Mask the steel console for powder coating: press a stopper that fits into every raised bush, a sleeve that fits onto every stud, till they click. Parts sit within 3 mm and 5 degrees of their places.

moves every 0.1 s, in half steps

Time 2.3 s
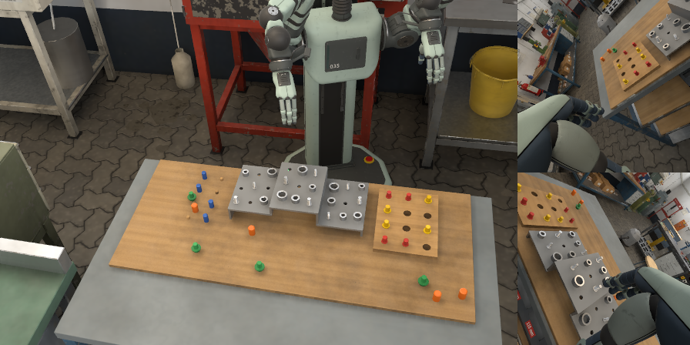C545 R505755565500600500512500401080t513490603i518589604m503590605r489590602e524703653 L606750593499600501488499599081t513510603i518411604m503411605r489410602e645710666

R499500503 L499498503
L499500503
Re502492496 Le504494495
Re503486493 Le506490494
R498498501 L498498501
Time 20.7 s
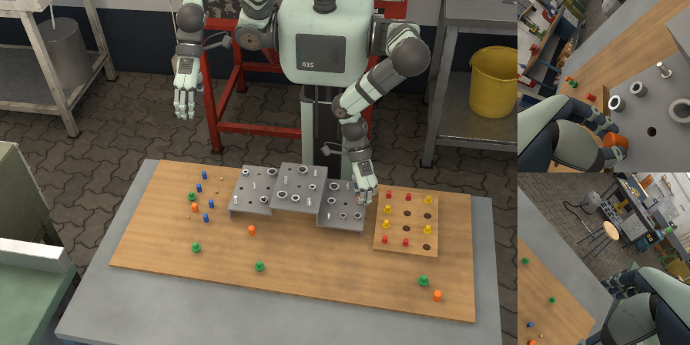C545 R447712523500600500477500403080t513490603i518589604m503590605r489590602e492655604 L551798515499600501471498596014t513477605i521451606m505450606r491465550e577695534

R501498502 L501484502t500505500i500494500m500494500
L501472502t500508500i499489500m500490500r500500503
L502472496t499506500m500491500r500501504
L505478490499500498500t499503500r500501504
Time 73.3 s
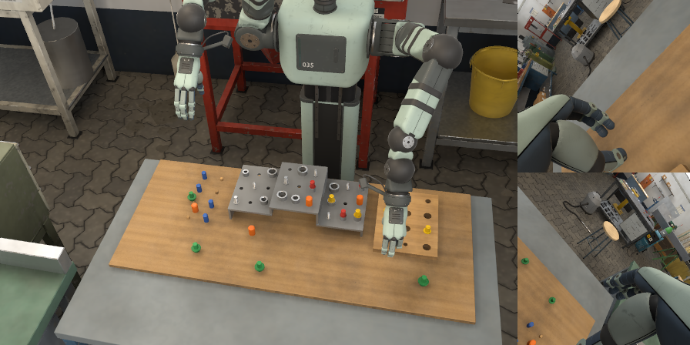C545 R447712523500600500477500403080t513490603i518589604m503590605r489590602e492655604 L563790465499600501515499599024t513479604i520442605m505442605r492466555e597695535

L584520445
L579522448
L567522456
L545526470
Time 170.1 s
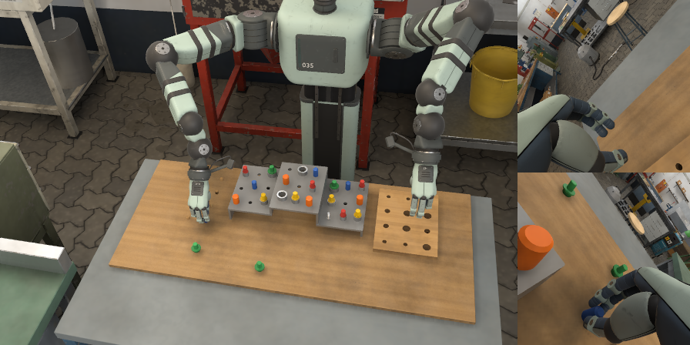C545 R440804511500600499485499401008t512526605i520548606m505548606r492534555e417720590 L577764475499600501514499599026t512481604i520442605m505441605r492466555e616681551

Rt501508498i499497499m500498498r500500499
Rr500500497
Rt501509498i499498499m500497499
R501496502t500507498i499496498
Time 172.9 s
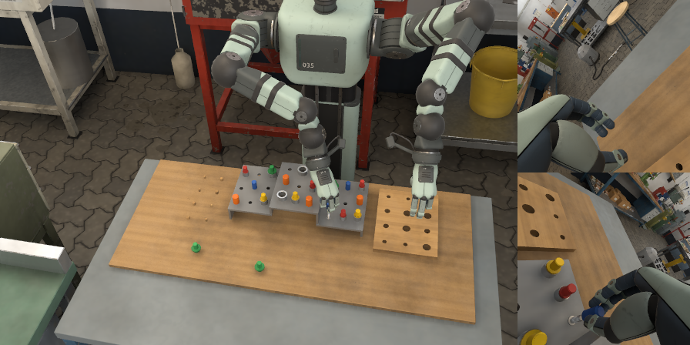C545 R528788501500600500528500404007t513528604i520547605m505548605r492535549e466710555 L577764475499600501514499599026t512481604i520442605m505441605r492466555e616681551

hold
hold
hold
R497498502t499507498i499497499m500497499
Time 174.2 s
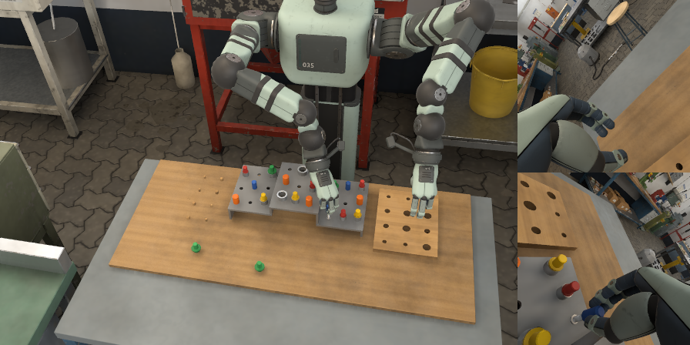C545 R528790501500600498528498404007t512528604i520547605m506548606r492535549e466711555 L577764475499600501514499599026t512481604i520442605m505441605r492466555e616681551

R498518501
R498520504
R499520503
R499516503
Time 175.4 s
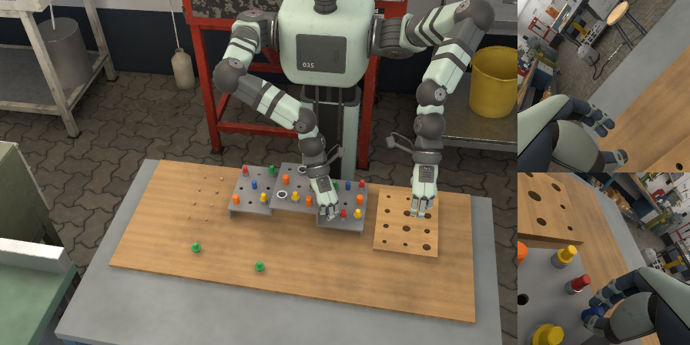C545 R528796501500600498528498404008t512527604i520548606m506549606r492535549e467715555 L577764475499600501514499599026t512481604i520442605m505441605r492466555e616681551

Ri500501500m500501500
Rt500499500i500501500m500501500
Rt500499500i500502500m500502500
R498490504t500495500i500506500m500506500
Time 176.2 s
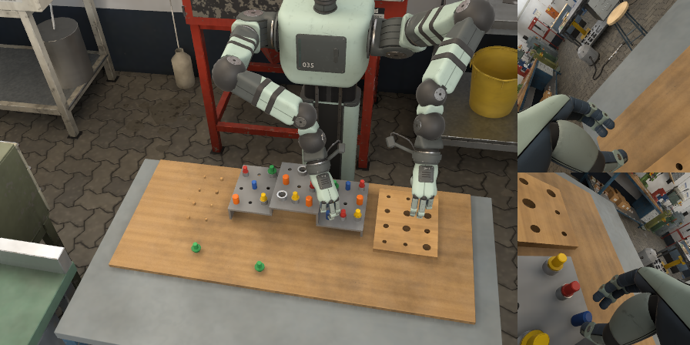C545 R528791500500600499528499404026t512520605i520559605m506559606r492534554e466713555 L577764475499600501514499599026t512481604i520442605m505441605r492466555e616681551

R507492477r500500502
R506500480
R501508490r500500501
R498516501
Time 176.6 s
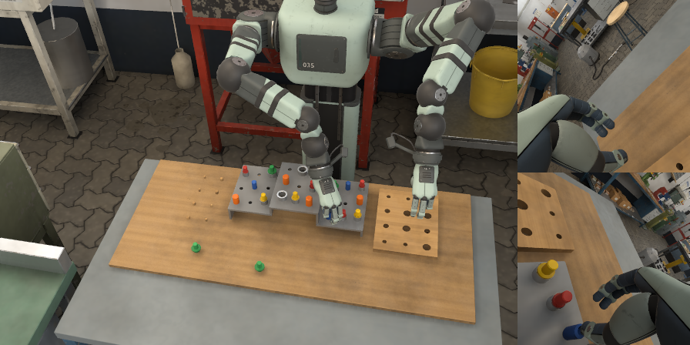C545 R529791496500600500528499404025t512520605i520558605m506559606r492534555e469714554 L577764475499600501514499599026t512481604i520442605m505441605r492466555e616681551

R498524504
R496528505t501500500
R495530503
hold
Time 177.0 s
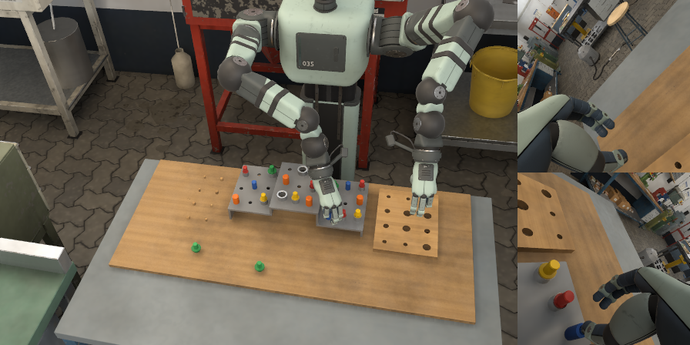C545 R529792496501600499528499404025t512521604i520558605m506559606r492534556e470715554 L577763476499600501514500599026t512481604i520442605m505441605r492466555e616681551

Rt501499501
hold
R496512505t501500501i500499500m500499500
R496486505t501504500i500497499m500497499r500500499
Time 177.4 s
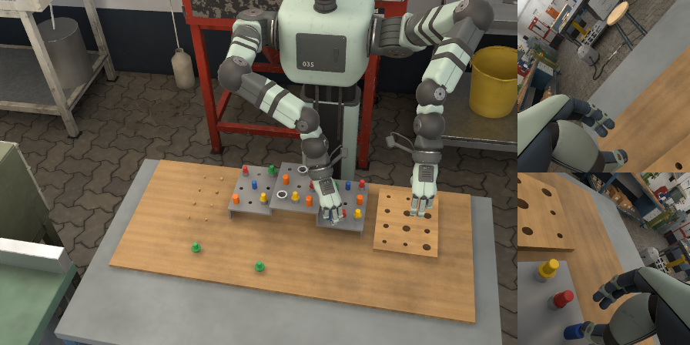C545 R529792496500600500528500404025t512521604i520558605m506558606r492534556e470714554 L577764475499600501514499599026t512481604i520442605m505441605r492466555e616681550

R486462497497502499500t501500501i500499500m500499500r499500500
R470444486497506499500i500501500r499500500
R447450476497510499500t500499500r500500501
R428468465499514498500i500501500
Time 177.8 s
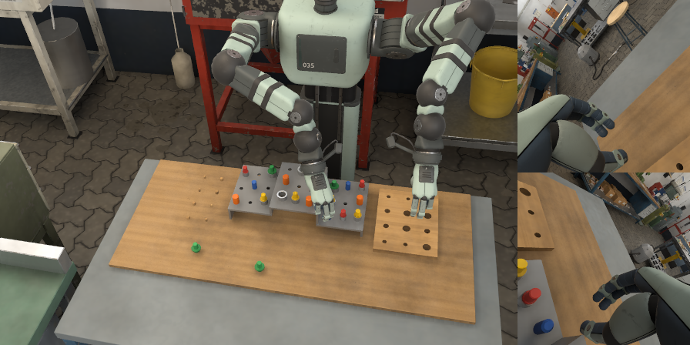C545 R522783492500600499523499403024t513521605i520558605m506558606r491534556e466709556 L577764475499600501514499599026t512481604i520442605m505441605r492466555e616681551

R414492453500518500500e470512505
R410512448500518500500
R412526449500518500500
R413526451500516500500
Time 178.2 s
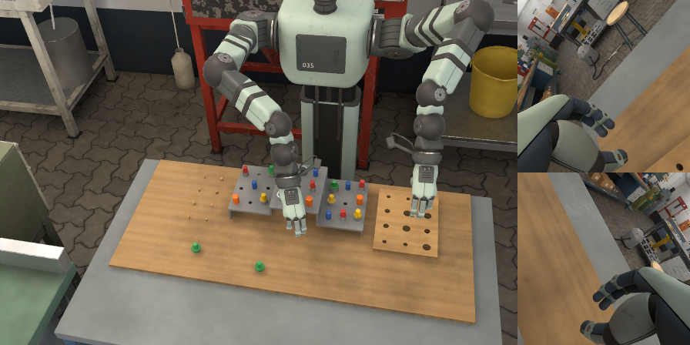C545 R504786481500600500510500401024t513521604i520558605m506558606r492534556e460712557 L577764474499600501514499599026t512481604i520442605m505441605r492466555e616681551

R414526453500516500500
R414526453498518501500
R417528455498518501500
R424528458498516501500
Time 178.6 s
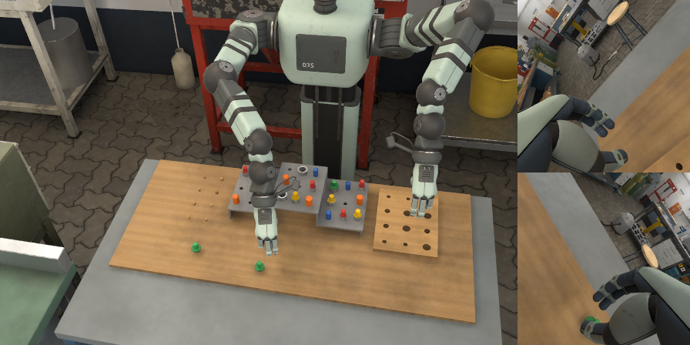C545 R486791471500600500498500400024t513521604i520558605m506558606r492534556e460717556 L577764475499600501514499599026t512481604i520442605m505441605r492466555e616681551

R439528467499512498500
R462528481
R481522493500504500500
R493510500
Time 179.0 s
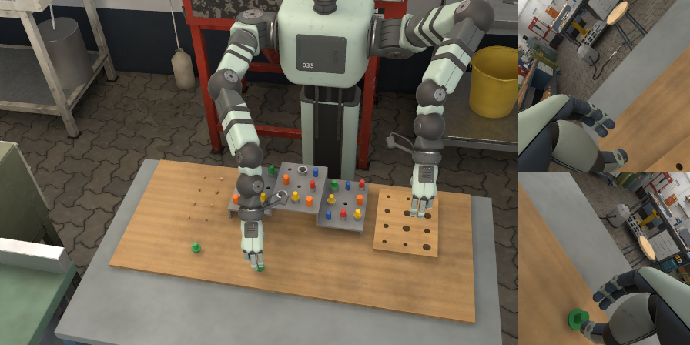C545 R479797467501600500493500400024t513521604i520558605m506558606r492534556e462723555 L577764475499600501514499599026t512481604i520442605m505441605r492466555e616681551

hold
R500500504
hold
hold
hold
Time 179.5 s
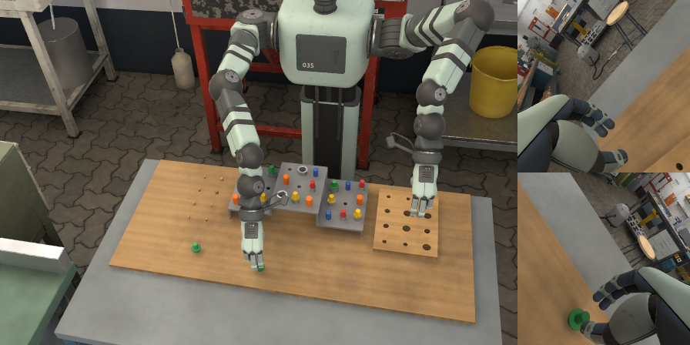C545 R479797467500600500493500400024t513521604i520558605m506558606r492534556e463724555 L577764475499600501514499599026t512481604i520442605m505441605r492466555e616681551

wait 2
R500516507t500503500i500497500m500496500
R501532509498498501500t500505500i500495500m500494500
R500532507i500495500
R498518504t500504500i500495500m500494500
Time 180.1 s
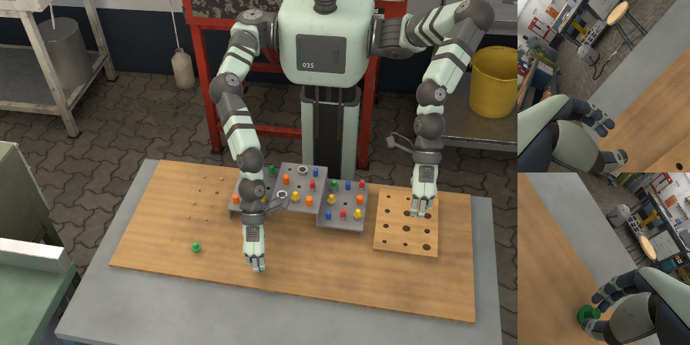C545 R479802467500600499494499400016t513525604i520554605m506553606r492534556e463726555 L577764475499600501514499599026t512481604i520442605m505441605r492466555e616681551

R498508504499500498500t500504500i500495500m500494500
Rt500504500i500495500m500494500
Rt500504500i500495500m500494500
R500500504t500499500i500495500m499499499
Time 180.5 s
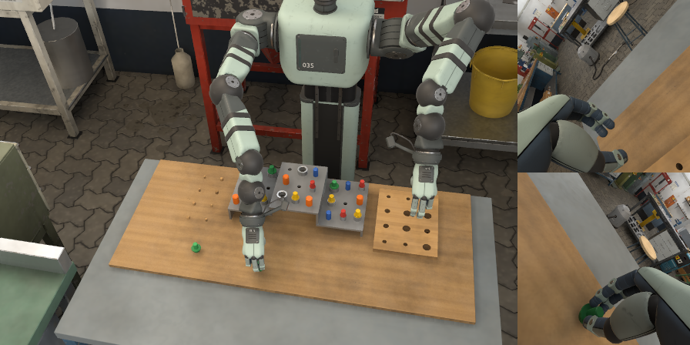C545 R479803467500600499494499400008t513527605i520548606m506548606r492534556e463727555 L577764475499600501514499599026t512481604i520442605m505441605r492466555e616681551

Ri500494500
Rt500503499i500496500m500497499
Rt500509498i499499499m500495499r500500499
Rt500510498m500495499r500500497
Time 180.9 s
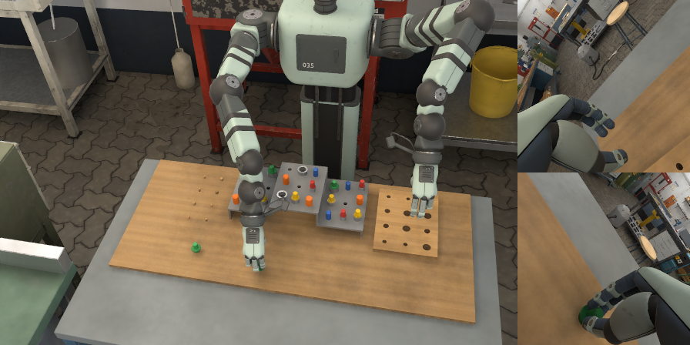C545 R479803467501600499494499400007t513526605i520545606m506546606r492534556e463727555 L577764475499600501514499599026t512481604i520442605m505441605r492466555e616681551

R498496504i499499498m500495498
R498480504i499497499
R500460507r500500498
R506440525r500500498e470460509
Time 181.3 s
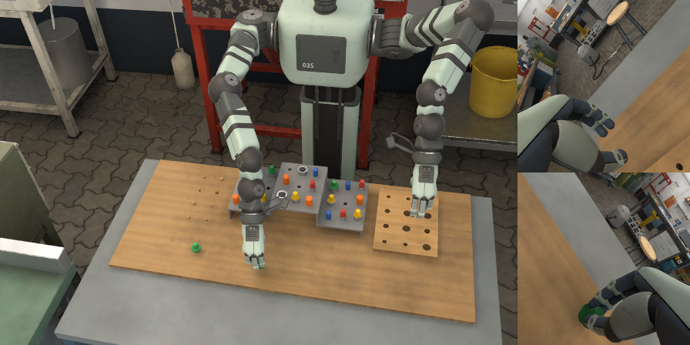C545 R479800467501600499494499400006t513528605i520546606m506546606r492534553e462724555 L577764475499600501514499599026t512481604i520442605m505441605r492466555e616681551

R514434548e454450517
R523438571r500500498e450446522
R528450586e452452525
R532456593e458458527
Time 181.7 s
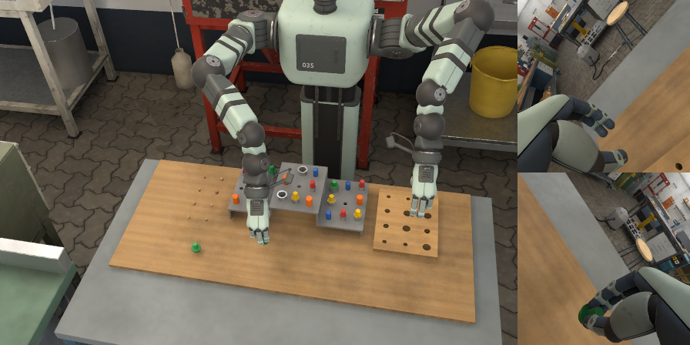C545 R484788480501600498494498400006t513528605i520546606m506546606r492534550e451713560 L577764475499600501514499599026t512481604i520442605m505441605r492466555e616681551

R535458596m499494497r500501499e467464523
R536462595503500501500e478466521
R535462594e486464518
R532466589e492470514
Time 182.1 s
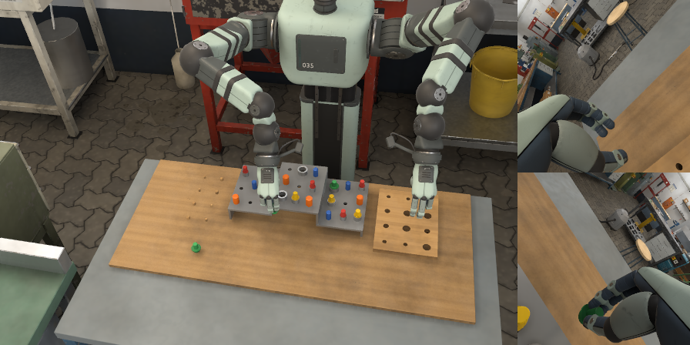C545 R491779499500600499494499400006t513528605i520546606m506546606r492535550e445705565 L577764475499600501514499599026t512481604i520442605m505441605r492466555e616681551

R529474581
R522494562
R513508539
R506510520
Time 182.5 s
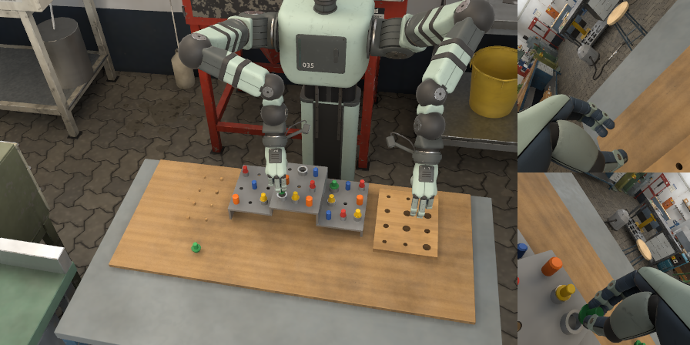C545 R496777512500600499494499400006t513528605i520546606m506546606r492535550e445702566 L577764475499600501514499599026t512481604i520442605m505441605r492466555e616681551

hold
hold
hold
R498506501
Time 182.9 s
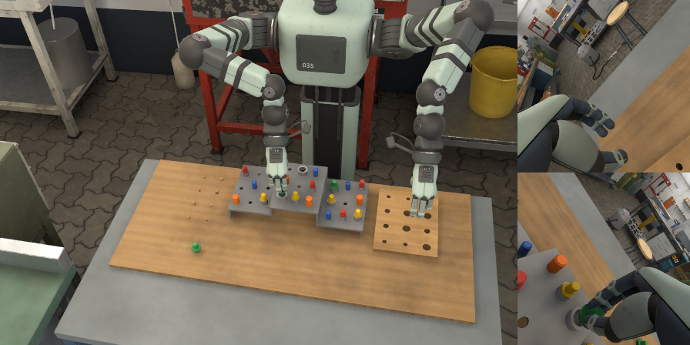C545 R497778512500600499494499400006t513528605i520546606m506546606r492535550e445702566 L577764475499600501514499599026t512481604i520442605m505441605r492466555e616681551

R498512501
R498516501
R498516501
R499514503
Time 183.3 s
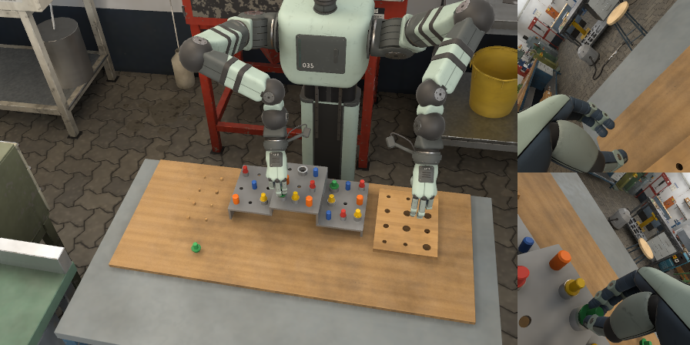C545 R496782512500600500494500400006t513528605i520546606m506546606r492535550e445704565 L577764475499600501514499599026t512481604i520442605m505441605r492466555e616681551

R499514503499502498500
R499522503
R499530503
R498532504t501509498i500499499r500501499
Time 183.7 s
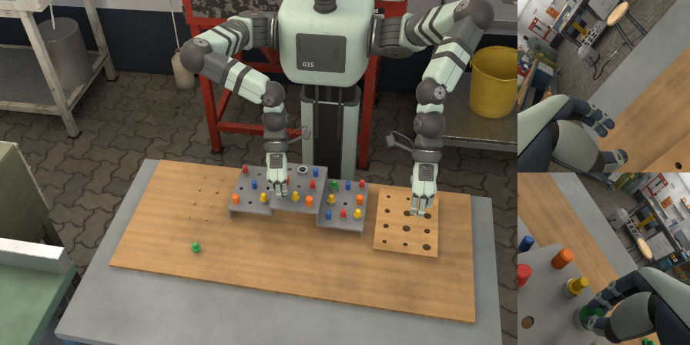C545 R497783512501600498493498400006t513527605i519545605m505546605r492535549e445705565 L577763476499600501514500599026t512481604i520442605m505441605r492466555e616681551

Ri500498499
hold
hold
R498516504t500507498m500497499
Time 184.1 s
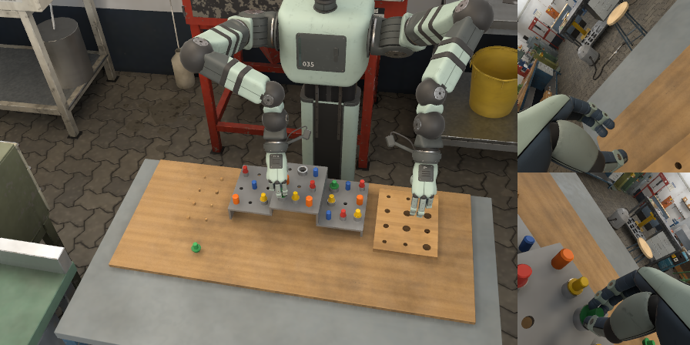C545 R497783512501600499493499400006t513527605i520545605m505546605r492536549e445705565 L577764475499600501514499599026t512481604i520442605m505441605r492466555e615681550

R498504504t500502500i500499500m500499500
R498500504t500499500i500501500m500501500e496504500
R498498504
Rt500500499i500502500m500502500
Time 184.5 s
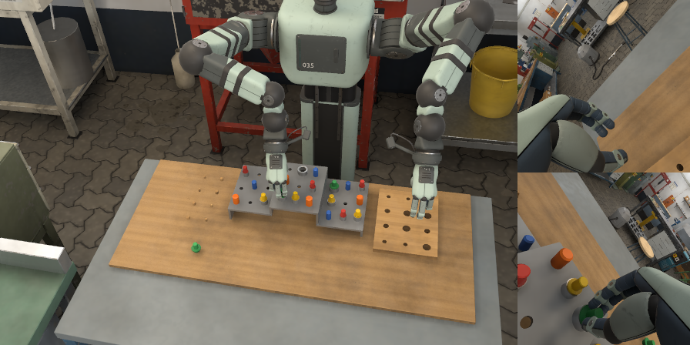C545 R496783512501600500493500400009t513525605i520546605m505546605r492536549e445705565 L577764474499600501514499599026t512481604i520442605m505441605r492466555e616681551

R499494506t500500499i500502500m500502500
R500476504t500497500i500504500m500504500
R494460499t500494500i500509500m500509500r500499502
R464462487500504500500t500493500i500511500m500510500r500499504
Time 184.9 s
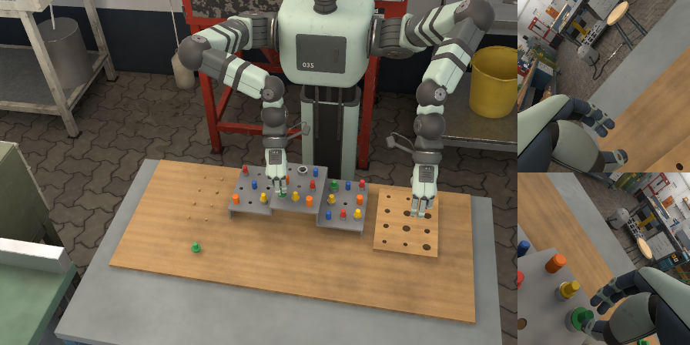C545 R496778511501600499493499400018t513522605i520553605m505553605r492535550e445703566 L577764475499600501514499599026t512481604i520442605m505441605r492466555e616681551

R428476472500508500500t500497500i500508500r500499504
R407500461500510500500r500499504
R401522458500512500500t500501500r500499503e458534519
R398534458500512500500
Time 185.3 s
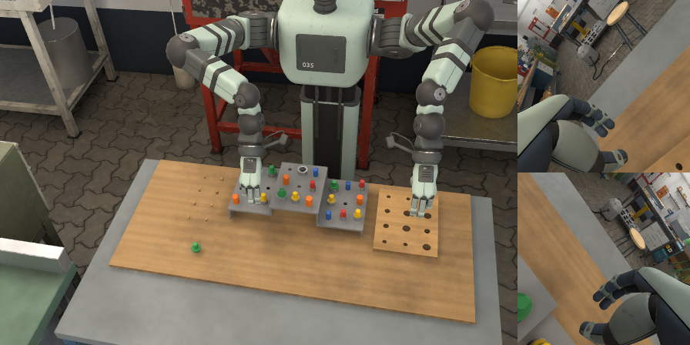C545 R477779503501600500485500401026t513520605i520558605m505558605r492534554e436704571 L577764475499600501514499599026t512481604i520442605m505441605r492466555e616681551

R401536458500512500500
R401534458500512500500r500500501
R403534459498512501500
R401534458498512501500
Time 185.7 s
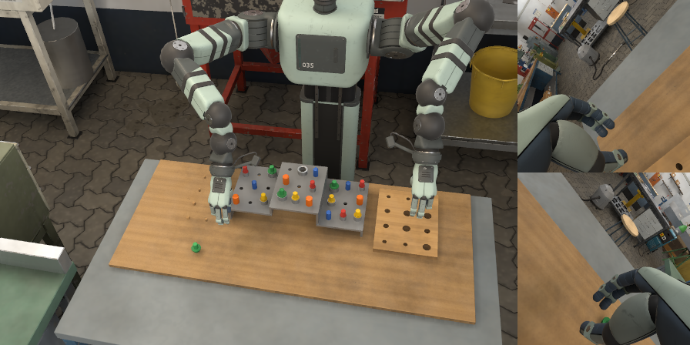C545 R456787494500600500477500403025t513520605i520558605m505558605r492534555e431711574 L577764475499600501514499599026t512481604i520442605m505441605r492466555e616681551

R402534457498512501500
R409532460499512498500
R422532466499510498500
R444534478498508501500
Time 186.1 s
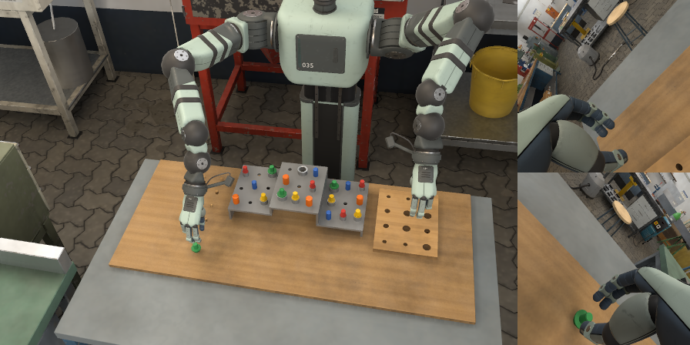C545 R437794486501600500469500405025t513520605i520558605m505558605r492534555e431716573 L577764475499600501514499599026t512481604i520442605m505441605r492466555e616681551

R469530489
R488518496
hold
hold
hold
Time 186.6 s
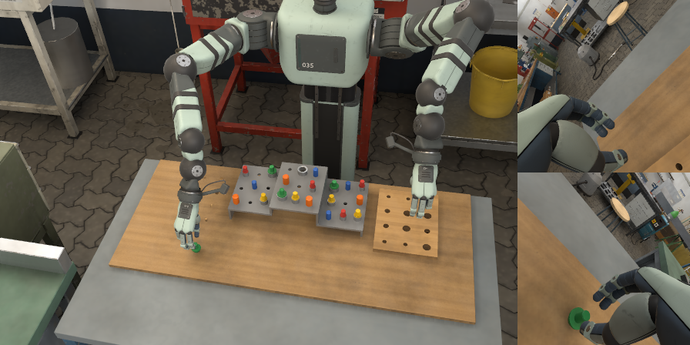C545 R435797485500600499468499405025t513520605i520558605m505558605r492534555e432719572 L577764475499600501514499599026t512481604i520442605m505441605r492466555e616681551

hold
hold
R501498502
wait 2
R502498503
hold
R501500502t500502500i500499500m500498500
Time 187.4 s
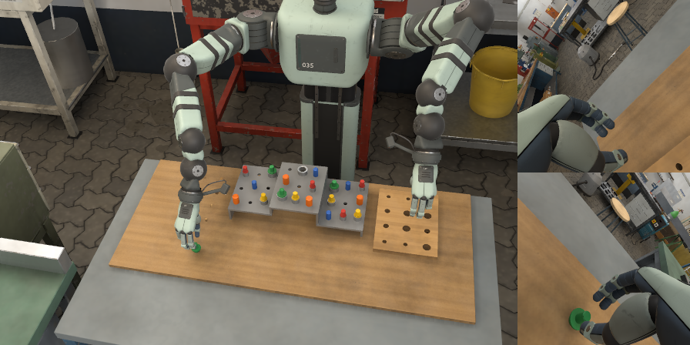C545 R435797485500600499468499405025t513520605i520558605m505558605r492534555e432719572 L577764475499600501514499599026t512481604i520442605m505441605r492466555e616681551

R499514503t500506500i500495500m500495500
R500530504502500499500m500495500
R502530503t500505500i500495500m500495500e507526493
R502520503t500505500i500495500m500495500
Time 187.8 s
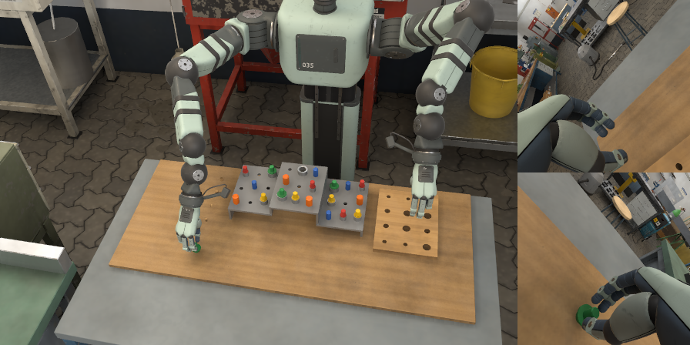C545 R435802485501600500468500405015t513526605i520554605m505553605r492534555e432722571 L577764475499600501514499599026t512481604i520442605m505441605r492466555e616681551

Rt500505500i500495500m500495500
R501502502t500505500i500495500m500495500
R501500502i500495500
Rt499500500i500495500m500500499
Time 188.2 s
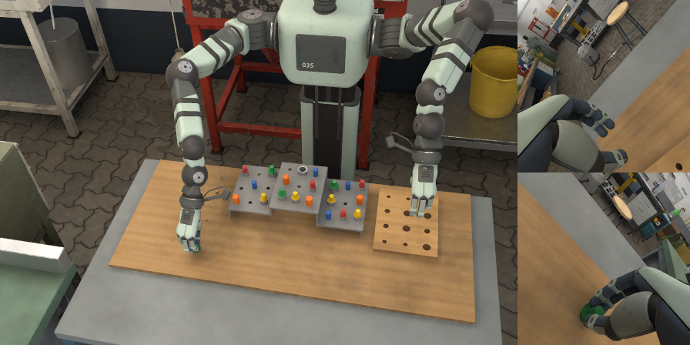C545 R435803485501600500468500405007t513529605i520548606m505549606r492534555e432723571 L577764475499600501514499599026t512481604i520442605m505441605r492466555e616681551

Rt500503499i500498500m500498499
Rt500508498i499498499m500496499r500500499
Rm500495499r500500497
Rt500507498m500496499
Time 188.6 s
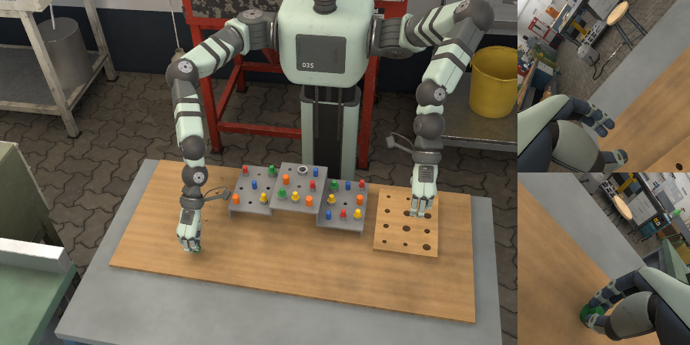C545 R435803485501600500468500405006t513529605i520547606m506549606r492534554e432723571 L577764475499600501514499599026t512481604i520442605m505441605r492466555e616681551

R499496503
R499480503t500507498m499496498r500500498
R503458505
R517438513498502501500r500501498
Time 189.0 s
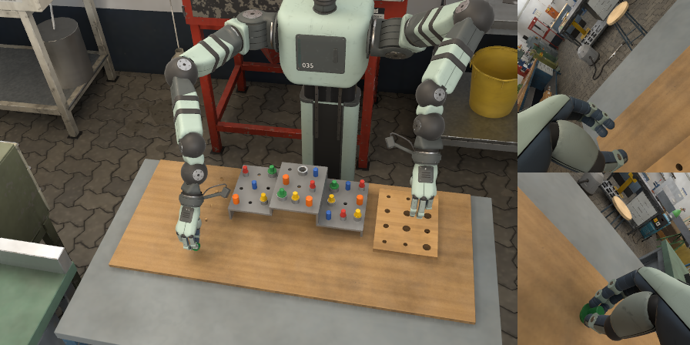C545 R435800485501600500468500405006t513529605i520548606m505549606r492534552e432721571 L577764475499600501514499599026t512481604i520442605m505441605r492466555e616681551

R535430525i500497499
R559440541500502500500
R576454554r500501499
R585466560502502499500t500508498e500478504
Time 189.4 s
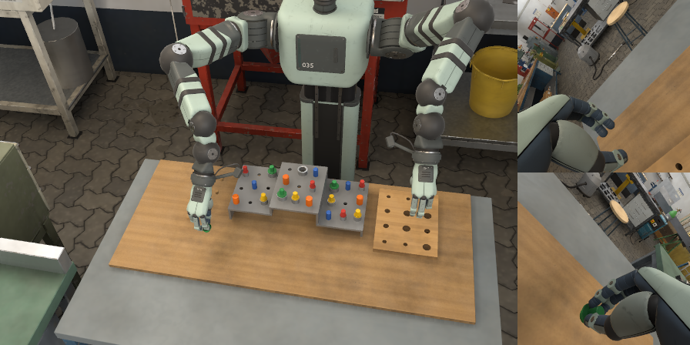C545 R446788492500600499467499406006t513530605i520547605m505549606r492535550e430712575 L577764475499600501514499599026t512481604i520442605m505441605r492466555e616681551

R588468561500504500500i499497499e508480497
R587468559m500495498r500500499e517478489
R588466561500502500500
R588468561502502499500
